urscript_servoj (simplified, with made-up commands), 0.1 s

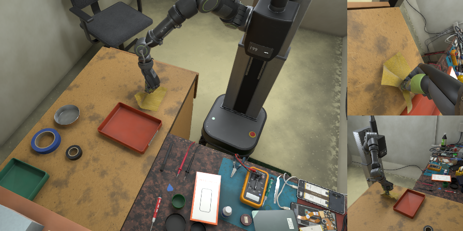R joints 137 16 -36 89 -138 52 10, 454 -405 54, 37 -39 -84, -9 89 -45, 0, tips 17 51 111, 19 67 113, 6 51 61, -12 48 55, -26 46 51. Torso joints 693. Camera 1042 48 924, -49 -26 -83, -46 89 0
servoj([2.3990, 0.2795, -0.6272, 1.5536, -2.4035, 0.9084, 0.1699])
rq_move(255)
set_thumb([0.017, 0.051, 0.111])
set_index([0.019, 0.067, 0.113])
set_middle([0.006, 0.051, 0.061])
set_ring([-0.012, 0.048, 0.055])
set_little([-0.026, 0.046, 0.051])
set_torso([0.693])

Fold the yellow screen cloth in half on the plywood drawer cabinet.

servoj([2.4563, 0.1298, -0.6090, 1.7320, -2.3690, 0.7273, 0.1736])
rq_move(254)
set_thumb([0.018, 0.061, 0.106])
set_index([0.020, 0.059, 0.111])
set_middle([0.006, 0.051, 0.062])
